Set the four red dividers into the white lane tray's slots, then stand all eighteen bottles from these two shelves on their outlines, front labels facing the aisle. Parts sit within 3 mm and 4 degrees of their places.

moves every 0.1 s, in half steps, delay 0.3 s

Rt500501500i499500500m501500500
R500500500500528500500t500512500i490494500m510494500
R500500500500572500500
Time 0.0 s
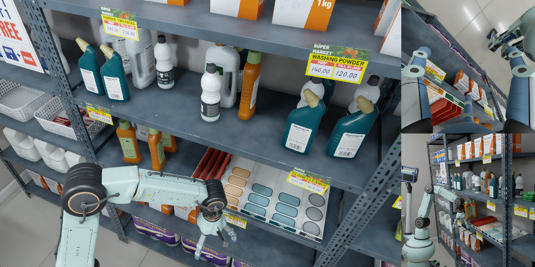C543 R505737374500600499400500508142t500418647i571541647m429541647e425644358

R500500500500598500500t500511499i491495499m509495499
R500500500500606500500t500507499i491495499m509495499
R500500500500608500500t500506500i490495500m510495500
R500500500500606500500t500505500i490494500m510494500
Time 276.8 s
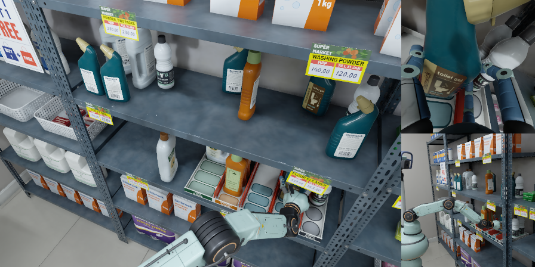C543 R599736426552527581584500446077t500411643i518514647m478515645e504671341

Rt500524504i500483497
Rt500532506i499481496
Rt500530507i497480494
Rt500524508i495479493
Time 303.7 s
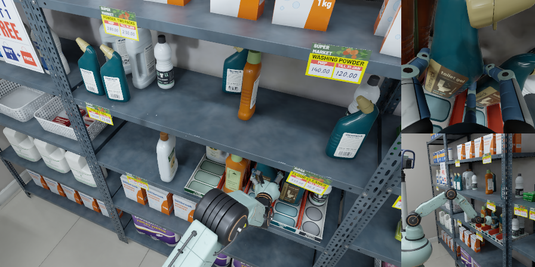C543 R570733437539527588591499459073t500422646i519520647m482521647e508648343

R500498500
hold
hold
hold
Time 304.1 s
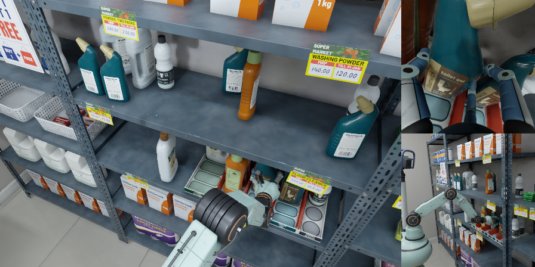C543 R569732437539527588591499459073t500422646i519520647m482521647e507648343

R502502504500498500500
R505508511500496500500
R505514511
R503514506502498502500
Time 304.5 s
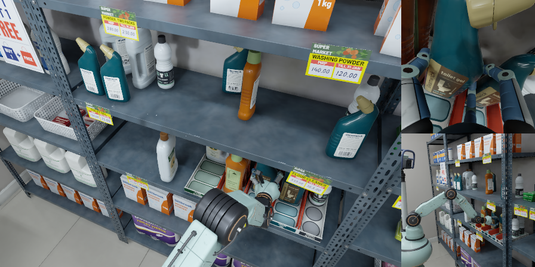C543 R569733438539527588591499460073t500422646i519520647m482521647e507648343

R500508502
hold
R500498500500500500500
hold
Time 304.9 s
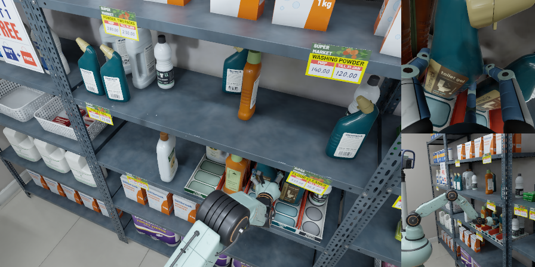C543 R570736440537527589592499462073t500422646i519520647m482521647e509652344

Rt500496501i504498500m496498500
R498496498t500492498i514506500m487505500
Rt500491497i514505500m487504499
Rt500487494i515505500m486504499
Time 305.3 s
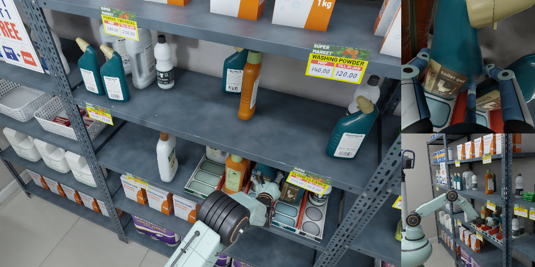C543 R571736440537527589592499462073t500421646i519520647m482521647e509652344

R500506500t500490496i514506499m488504499
Ri509501499m493500500
Rt500497498i505499499m497497500
Rt500499499m499496500
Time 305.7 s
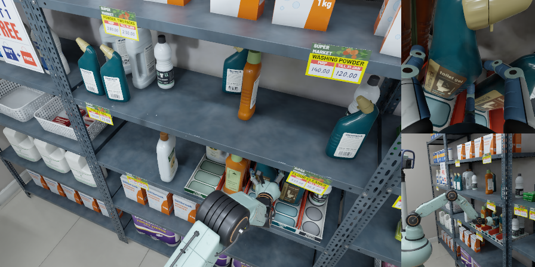C543 R570735440537527589592499462100t500408642i533525648m468525647e509652344

Rt500499500i500498500
Rt500501501m500498500
Rt500500501i500499500
Rt500499499
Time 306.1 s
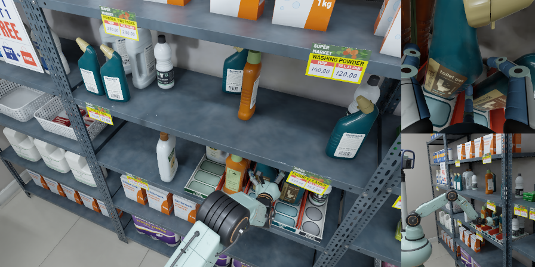C543 R570736440537527589592499462109t500404639i540525647m463523647e509652344

Rt500501500
hold
Rt500502501
R502500502m501498500
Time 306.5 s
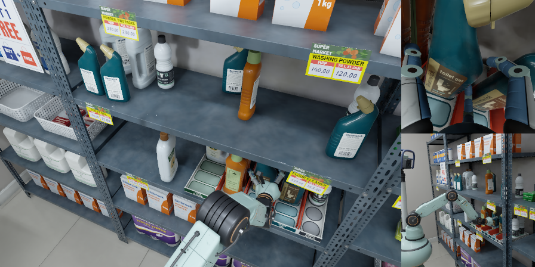C543 R570736440537527589592499462109t500403640i540524647m463522647e509652344

Rm501498501
hold
hold
R503500488
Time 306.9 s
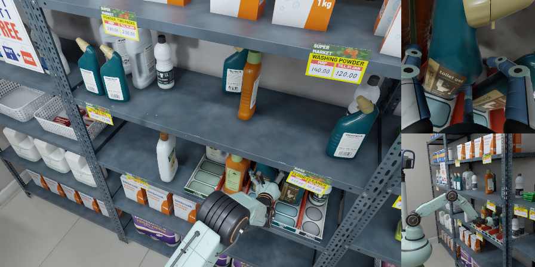C543 R571736440537527589592499462107t500405641i540524647m463522647e509652344

R503500474t500499500m500499499
R498498466m499500499
R490500465m499501499
R489500471
R491500475t500501500
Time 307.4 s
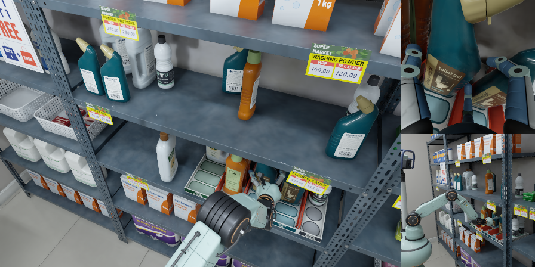C543 R571736438537527589592499462106t500405641i540524647m463521647e510651343

R496500485
R498500496
hold
hold
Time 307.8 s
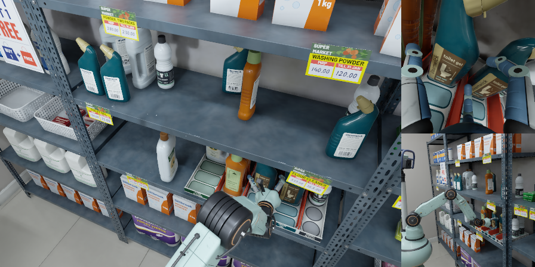C543 R569736430537527589592499462107t500405641i540524647m463521646e510648341

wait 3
R498484482500506500500t500522506i510505500m487508500
R494466461500514500500t500525506
R486450442500524500500t500524504
R480442425500530500500t500519501
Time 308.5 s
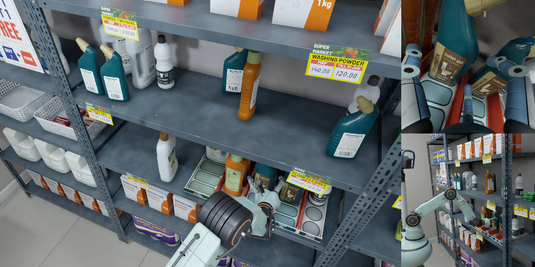C543 R568736430537527589592499462107t500406641i540524647m463521646e510648340

R475438417500534498500t500507500i496498500m504498500
R473440417502534496500t500511500i486492499m514492499
R473436415505536494500t500503500i498499500m502499500
R475432419507536493500t500503500i505503500m495503500
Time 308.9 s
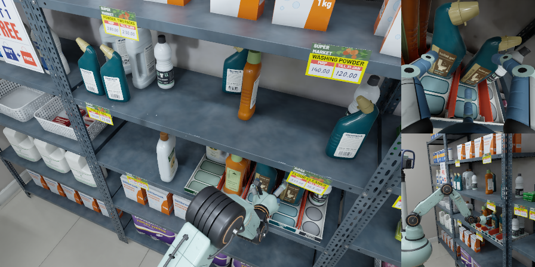C543 R566726417551527582585500447104t500434647i550528647m450529647e503635335

R480424429507536493500
R484414440507536493500
R489406453505534492500m498501500
R492400461505532492500
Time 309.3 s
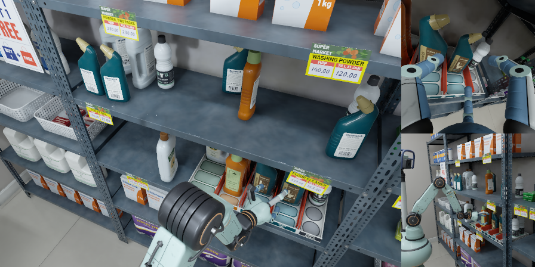C543 R561712399571522567569499427092t500441647i545526647m455526647e490621327

R495398469505532492500
R499398474503532492500
R504402482503532492500
R511410493503532492500
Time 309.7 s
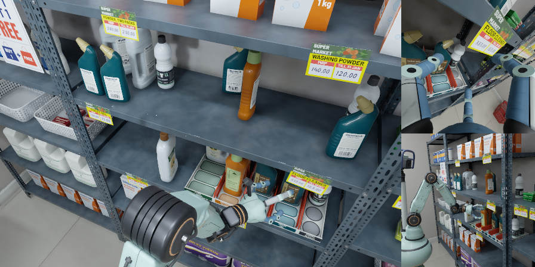C543 R558691387586515548549500413100t500442647i550529647m450529647e477610316

R523418513503532492500
R533424532503532490500
R545428547501534492500
R552432556501536492500
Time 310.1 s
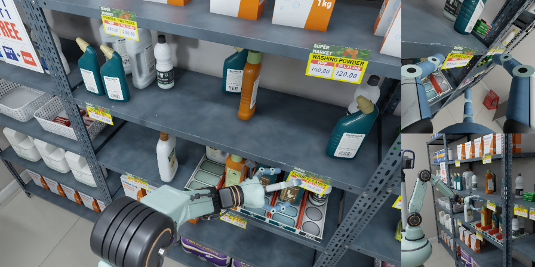C543 R559672382595510529529500404100t500442647i550529647m450529647e469606309

R558438563501534492500
R556448560499528494500
R547464547499518494500
R535480534501510494500
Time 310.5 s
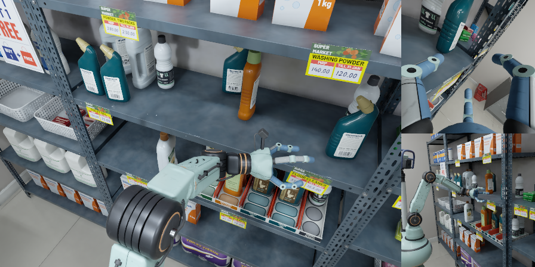C543 R569653390600503501501501400100t500442647i550529647m450529647e473611321

R518490518500504496500
R506496505
hold
hold
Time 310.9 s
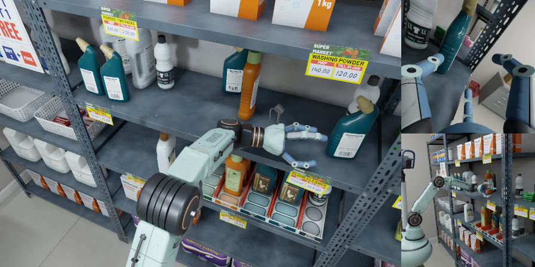C543 R580644400599500484484500401100t500442647i550529647m450529647e481622335

hold
hold
hold
R516500516
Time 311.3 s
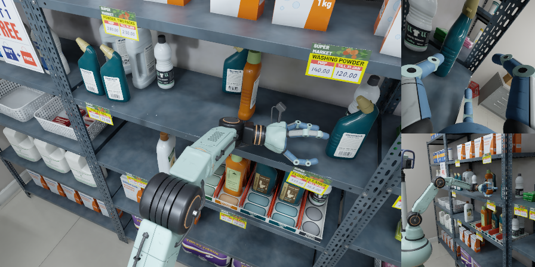C543 R580644401599499484484501401100t500442647i550529647m450529647e481623336

R535500532
R548502539
R554500536
R556498522
R555498508
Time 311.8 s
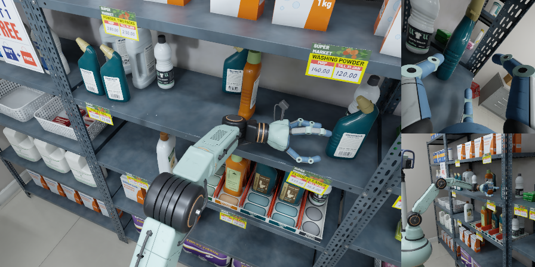C543 R584644404599499484484501401100t500442647i550529647m450529647e484627339

R553500496
R551500494
R545500493
R537500494
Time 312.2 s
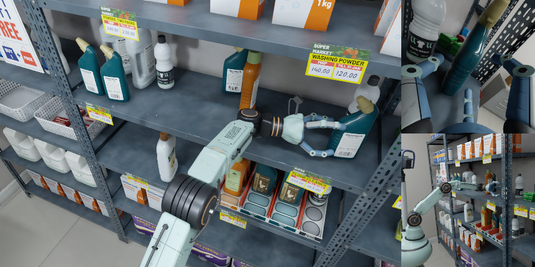C543 R595643409599499484484500401100t500442647i550529647m450529647e491637345

R521500496
R506500499500500500500
hold
hold
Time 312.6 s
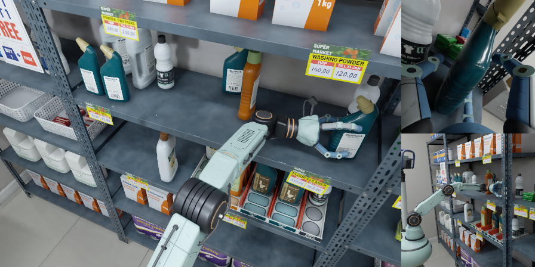C543 R606643408599499484484500401100t500442647i550529647m450529647e496641346

Rt500513500i491495500m509494500
Rt500525501i486492500m514491500
hold
Rt500520500m508496500
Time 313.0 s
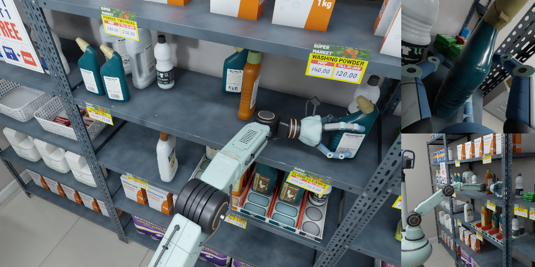C543 R607643407599499484484500401100t500442647i550529647m450529647e497642346

Rt500520499m504498500
Rt500522497i496497499m506496499
Rt500524495i494493499m508493499
Ri493488498m509488498
